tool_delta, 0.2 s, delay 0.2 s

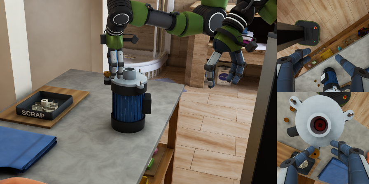R -73 365 1061, 0 100 0, 31 0 -95, 42, tips 0 -31 146, 12 28 147, -12 28 147. L 248 304 840, 0 100 0, -85 0 -53, 63, tips 0 41 145, 12 -39 146, -12 -40 146. Base. Camera 588, 1 38 92, 100 -4 0

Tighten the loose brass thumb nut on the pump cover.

R486520501500500500496t500503499m500500500 L501500500500500500501t500500500i500500500m500500500 B500500500
